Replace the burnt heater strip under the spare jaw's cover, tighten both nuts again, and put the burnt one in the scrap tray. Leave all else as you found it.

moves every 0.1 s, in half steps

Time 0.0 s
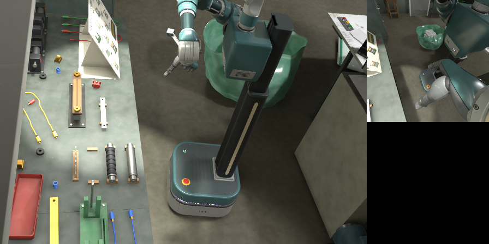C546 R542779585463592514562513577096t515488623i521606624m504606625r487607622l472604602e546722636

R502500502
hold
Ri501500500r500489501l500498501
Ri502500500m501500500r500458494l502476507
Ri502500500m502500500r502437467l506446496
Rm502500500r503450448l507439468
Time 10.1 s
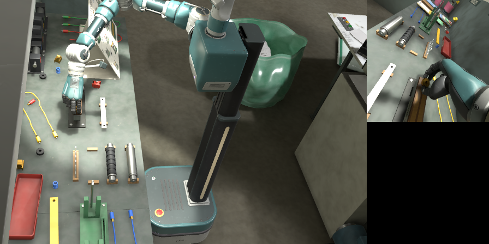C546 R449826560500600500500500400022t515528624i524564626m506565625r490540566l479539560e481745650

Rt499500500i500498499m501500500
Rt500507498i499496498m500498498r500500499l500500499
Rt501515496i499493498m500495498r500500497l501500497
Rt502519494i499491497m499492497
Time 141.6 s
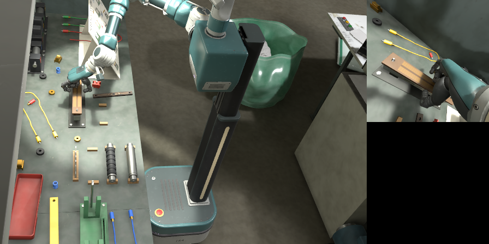C546 R444831587499600500401499484032t516514608i516579609m506543574r490541563l479539557e486742662

R504478497r500500502
R504488497500500500500
Rr500499501
Rr500499501
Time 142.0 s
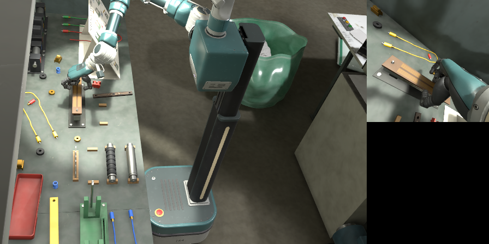C546 R444827587499600500401499484032t516514608i516579609m506543574r490540566l478539559e487740663

R502500500
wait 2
Rt500500501i500501502m500500501
Rt501496508i500507510m499501512
Rt501487514i503516515m499511532
Rt501479514i504519513m499540547
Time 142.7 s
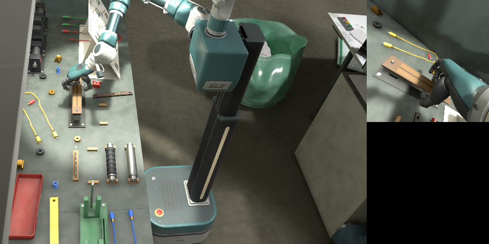C546 R444827587499600500401499484042t516509616i516588619m505544589r490540566l479539559e487740663

Rt499479507i507517505m501559536
Rt500486501i503507501m501549517
Rt499494499i504503499m501527502
hold
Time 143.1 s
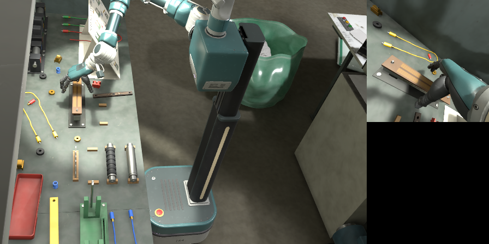C546 R444827587500600500401499484096t516488623i522604625m506603626r490540566l479539559e487740663

hold
R502478498t499505501i500492501m500494500
R496458501500504500500t499511501i500486501m500489500
R471450511500524500500t500512501i500486501m500489500
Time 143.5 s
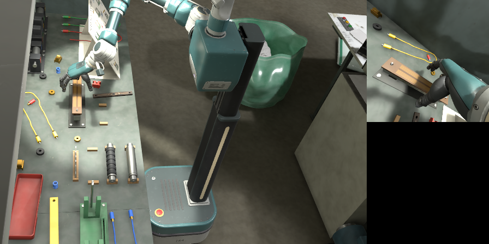C546 R444825587500600500401499484095t515491624i524600625m506602626r490540566l479539559e487738663

R443458521500548500500t500513500i500488500m500489500
R418474529500568500500t500512500i500488500m500488500
R406492535500576500500t500512500i500489500m500488500
R406514535500576500500t500513500i500490500m500488500
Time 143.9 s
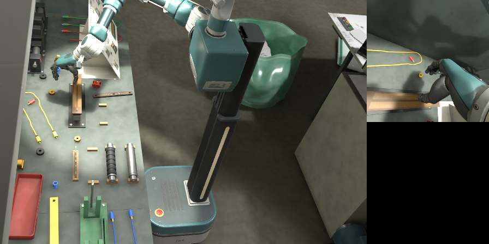C546 R429818593500600499404500526059t515509624i524581626m506585626r490540566l479539559e484737657

R416530532502570502500t500510500i500495500m500490500
R447554521502548502500t500503500i500496500m500495500e476540439
R477572510500524502500t500502500m500497500
R496570503i500497500
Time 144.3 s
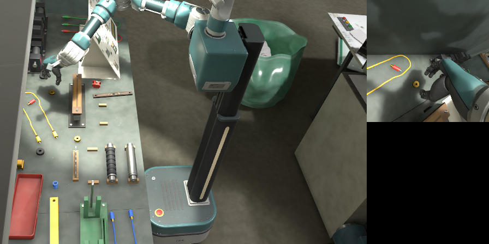C546 R416828597500600499419501558043t515517624i524575626m506576626r490540566l479539559e479744646

R502552502t500506499i500496499m500496499r500500498l500501498
R502526500t500501500i500500499m500499500r500500501l500500501
Ri500502500r500500501
Rt500499500r500500501
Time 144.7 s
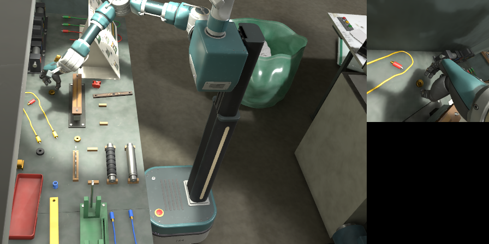C546 R416835598500600499419500559039t515520624i524573625m506574625r490540566l478539560e479748644

hold
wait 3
R500514498502500500500
R498530498
R498538498
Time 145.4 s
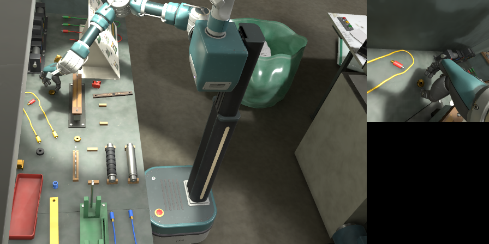C546 R416838598500600500419500558040t515520624i524574625m506574626r490540566l478539560e479750643

R498534500
R502530500
R502524498
R502512498
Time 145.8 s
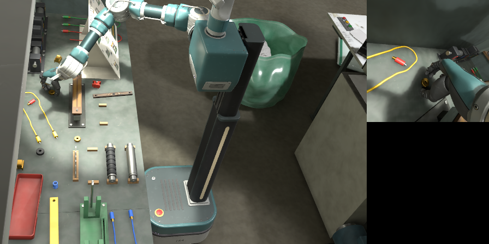C546 R415844598500600500419500559040t515520624i524574625m506574626r490540566l478539560e479754641

R502504500
hold
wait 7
R502496498
hold
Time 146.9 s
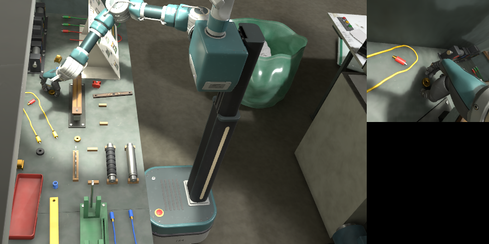C546 R415845598500600500419500559040t515520624i524574625m506574626r490540566l478539560e479755641

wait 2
R502500500t500502500i500497500m500497500
Rt500505500i500495500m500495500
R502500502i500495500m500495500
Rt500504500i500495500m500495500
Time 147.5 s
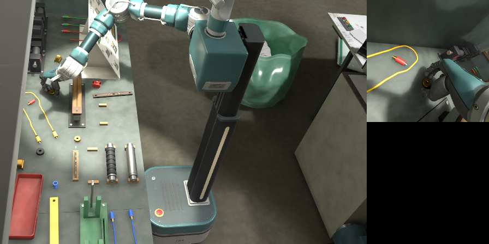C546 R415845598500600500419500559031t515523624i524570625m506570626r490540566l478539560e479755641

Rt500503500i500495500m500495500
Rt500503500i500495500m500494500
Rt500503500i500495500m500494500
Rt500503500i500495500m500494500
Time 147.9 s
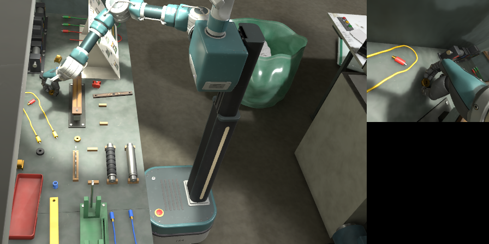C546 R415845598500600500419500559022t515527624i524564625m506563626r490540566l478539560e479755641

Rt500501500i500495500m500499499
Rt500499500i500495500
Rt500504499i499498499m500496498l501500499
Rt501512497i499496498m500493498r500500498l501501498
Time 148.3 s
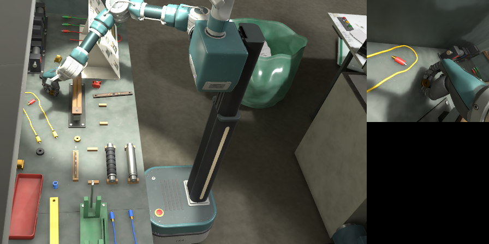C546 R415845598500600500419500559021t515525624i524560626m506562625r490540566l478539560e479754641

R502496498t501513497r500500497l501500497
R502484498t501514497i499495498m500494498r500500497l501500497
R502468498m500493498r500500497l501500497
R502448500i499494498r500500497
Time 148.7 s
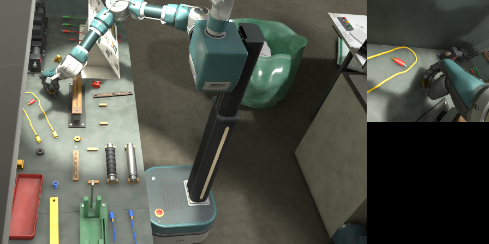C546 R415842598500600500419500559018t516528624i524561625m507561625r490540563l479539556e479753642

R504432499t501514497m499492497r500500497l500500498
R504412499t501514496r500500497l500500498
R508404501500496500500l500500498
R522412509500484500500t501515496i499493498m500491496r500501497l500501498
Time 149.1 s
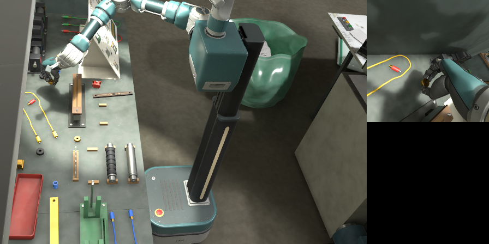C546 R415826598499600500418500558018t516528624i524561625m506561626r490540559l479539553e480744647

R540434520500472498500t501517495i498492498
R549462527500464498500t501518494m500490495l500501499
R551482528500462500500r500501499l500501499e533478566
R551496526500462500500t501518495
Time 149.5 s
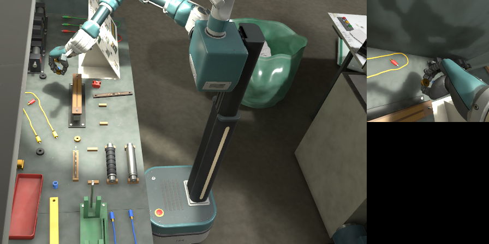C546 R422817602500600500409500541018t516528624i523561626m506560625r490541557l478540552e486737661

R552498524500462500500
R553500526500462498500i499491497r499501499l500501499
R553500526500462498500
R549502525500466500500
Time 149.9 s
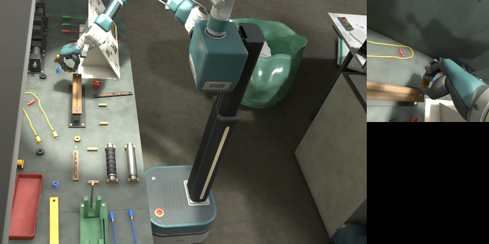C546 R434817609500600500401500512018t516528624i524561625m506560625r490542556l478542551e494735674

R544504519500470500500
R532514513500478500500
R519520507500486500500
R511516502500494498500
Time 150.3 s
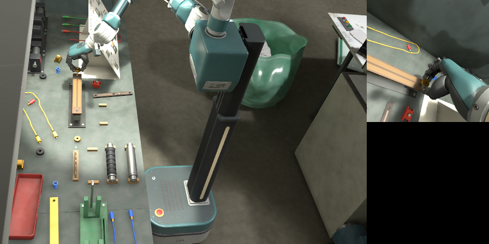C546 R440820612500600500400500495018t516528624i524560625m506560625r490542556l478542551e500737681

R504506501
R502500500500500500500
hold
hold
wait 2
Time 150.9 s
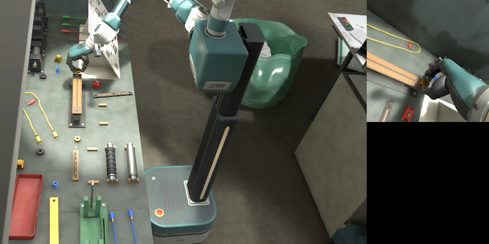C546 R440821613500600500400500495018t516528624i524560625m506560625r490542556l478542551e501737681

R498506498
R496514499
R496518499t500518495i499493498r500501500
R500514498
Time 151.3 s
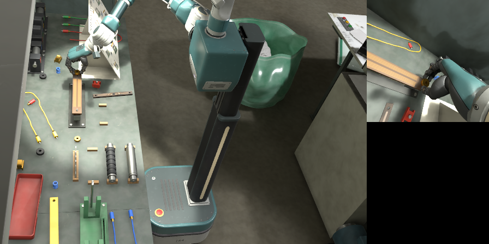C546 R439824612500600500400500495018t516528624i524561625m506560625r490543556l478542551e500739680

R502510500
R502508500
hold
R502502498
